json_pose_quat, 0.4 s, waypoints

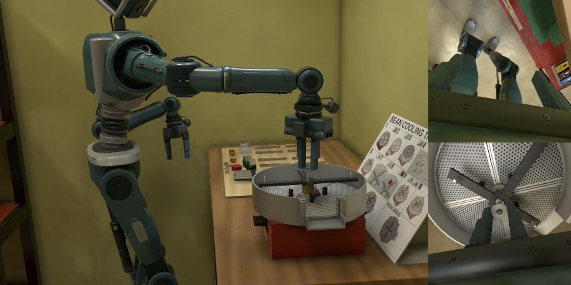R 396 -651 199, -1 0 -100, 52 -86 -1, 24. L 227 156 37, 0 -24 -97, 44 -87 22, 110. Base. Camera -132 -1695 549, 26 94 -24, 96 -28 -5
{"right": {"position": [0.396, -0.651, 0.199], "rotation": [0.001, -0.964, -0.267, 0.006], "gripper": 0.024}, "left": {"position": [0.227, 0.156, 0.037], "rotation": [0.117, 0.967, 0.223, -0.026], "gripper": 0.110}, "base": [0.000, 0.000, 0.000]}

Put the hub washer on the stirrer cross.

{"right": {"position": [0.397, -0.652, 0.196], "rotation": [-0.001, -0.964, -0.267, 0.006], "gripper": 0.014}}
